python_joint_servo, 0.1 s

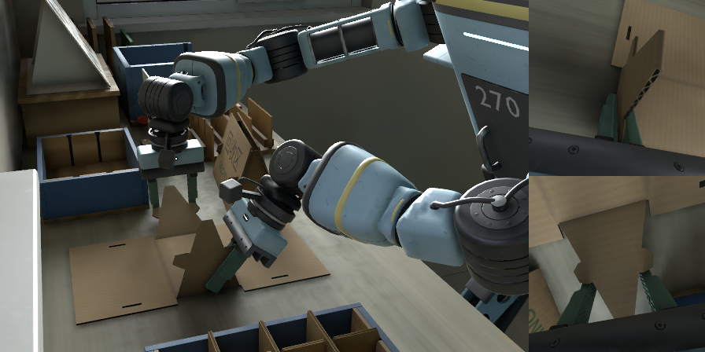R joints 94 41 -71 76 71 -89 126, 587 -317 780, -2 -2 -100, 100 -7 -1, 56. L joints 90 4 -84 81 -156 77 78, 595 -59 779, 63 -5 -77, -6 -100 2, 3. Torso joints 384. Camera 816 655 1268, -36 -85 -40, -92 39 0
right.servo_j([1.633, 0.722, -1.233, 1.327, 1.240, -1.554, 2.200])
right.gripper.move(0.056)
left.servo_j([1.577, 0.064, -1.472, 1.409, -2.731, 1.347, 1.360])
left.gripper.move(0.003)
torso.move(0.384)

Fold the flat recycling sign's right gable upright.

right.servo_j([1.652, 0.713, -1.226, 1.340, 1.244, -1.582, 2.213])
left.servo_j([1.573, 0.063, -1.476, 1.404, -2.734, 1.339, 1.362])
left.gripper.move(0.000)
